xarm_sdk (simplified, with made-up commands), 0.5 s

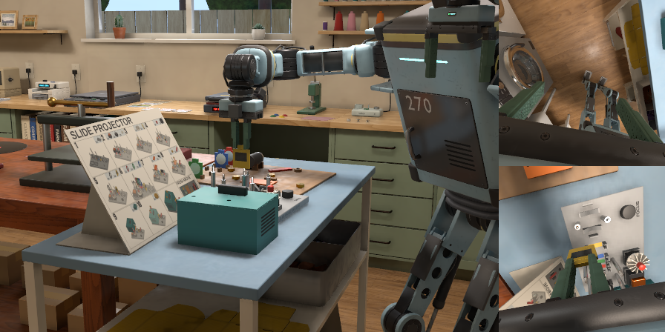R 479 -324 969, -1 0 -100, -63 78 1, 21. L 333 313 1198, 0 0 -100, 15 -99 0, 110. Base. Camera 1175 1206 1282, -42 -88 -22, -90 43 0
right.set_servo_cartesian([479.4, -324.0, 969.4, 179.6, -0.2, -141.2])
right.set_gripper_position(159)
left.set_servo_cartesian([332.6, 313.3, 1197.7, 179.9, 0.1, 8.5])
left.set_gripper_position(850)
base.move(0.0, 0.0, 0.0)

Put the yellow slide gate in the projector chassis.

right.set_servo_cartesian([483.1, -278.7, 924.0, 179.6, 0.0, -141.2])
right.set_gripper_position(0)
left.set_servo_cartesian([332.6, 313.3, 1197.9, 179.9, 0.1, 8.5])
